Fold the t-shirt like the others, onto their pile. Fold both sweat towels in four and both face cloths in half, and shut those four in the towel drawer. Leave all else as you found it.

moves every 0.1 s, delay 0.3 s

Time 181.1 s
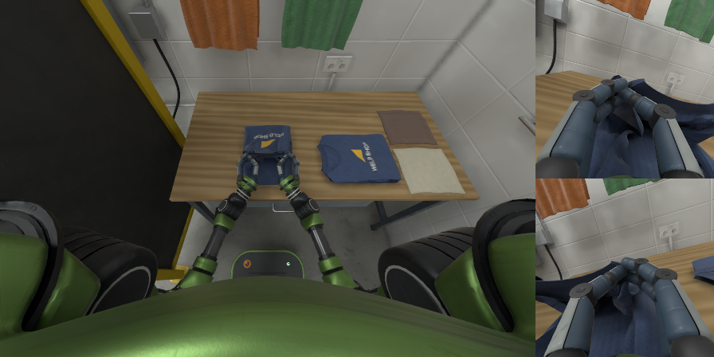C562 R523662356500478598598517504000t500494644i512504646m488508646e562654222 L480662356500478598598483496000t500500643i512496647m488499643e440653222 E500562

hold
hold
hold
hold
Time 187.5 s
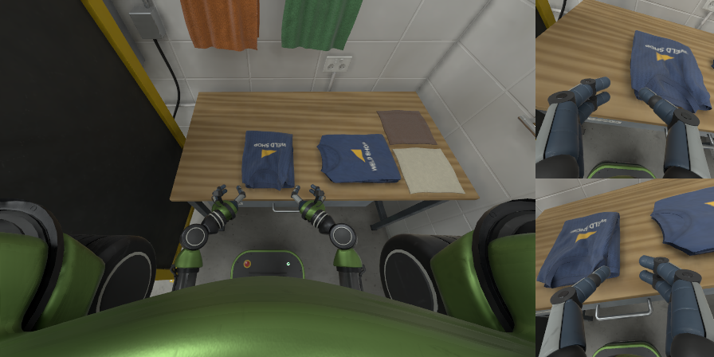C562 R539661322498549587599510497040t500471646i512528646m488528647e554637187 L465661322502549587599489504040t500529645i512472647m488472647e446637187 E500562

L499499499498500500500
hold
hold
hold
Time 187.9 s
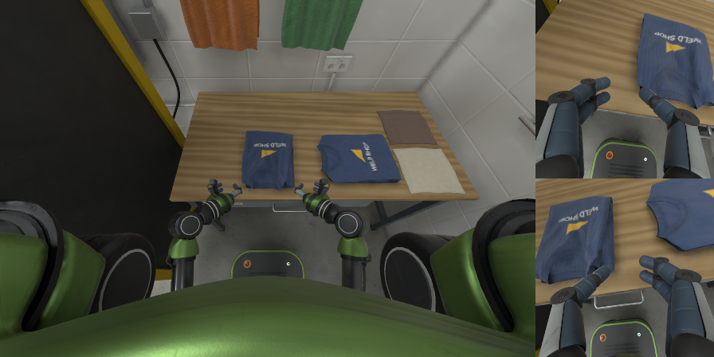C562 R542658322499564577600508494040t500471646i512528646m488528647e552642195 L462658322499564577599492507040t500529645i512472647m488472647e448641194 E500562

hold
hold
hold
L500500501
hold
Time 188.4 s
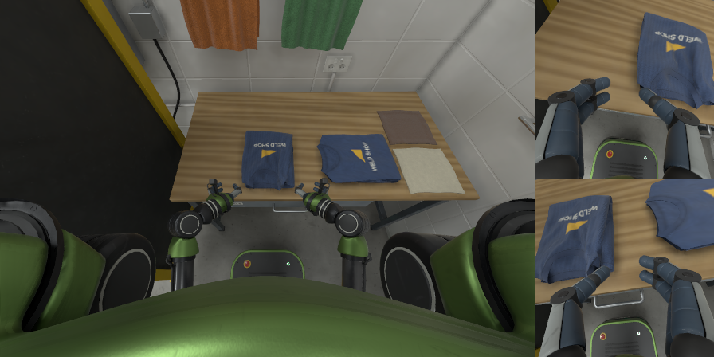C562 R542658323499564577600508494040t500471646i512528646m488528647e552642195 L462658322500564577599492507040t500529645i512472647m488472647e448642194 E500562

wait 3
R495500506493499499500 L507501507494499499500
R489500513487497498500 L514501515487498499500
R485501519482496498500 L520502522482497498500
R484503522480496497500 L521503525480497498500
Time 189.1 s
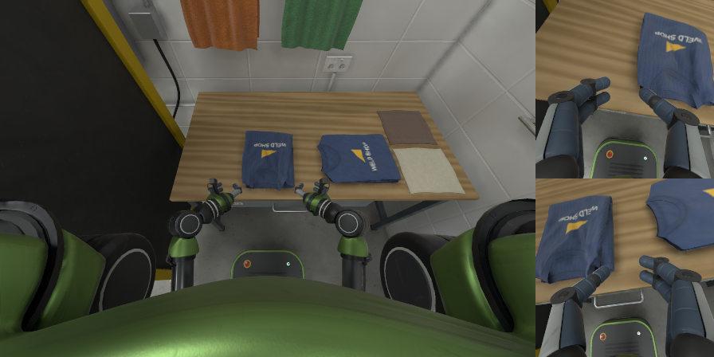C562 R542658323499564577600508494040t500471646i512528646m488528647e552642195 L462658323500564577599492507040t500529645i512472647m488472647e448642194 E500562

R484505521479496497500 L520505524479496498500
R484506520479496497500 L520506523479496498500
R485507519479496497500 L519507521479496498500
R485508519479496497500 L518509521479497498500
